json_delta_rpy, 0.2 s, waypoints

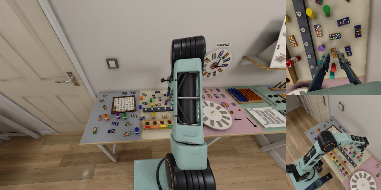R 569 -129 906, 0 0 -100, 99 17 0, 30. Base. Head -3 45. Camera 1 130 1500, 71 -4 -71, -5 -100 0

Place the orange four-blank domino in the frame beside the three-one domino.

{"arm": {"position": {"x": 3.3, "y": 4.8, "z": -8.0}, "rotation": {"roll": 0.0, "pitch": 0.0, "yaw": 0.2}}, "base": {"forward": -0.1, "left": -0.2, "turn_left": 0.0}}
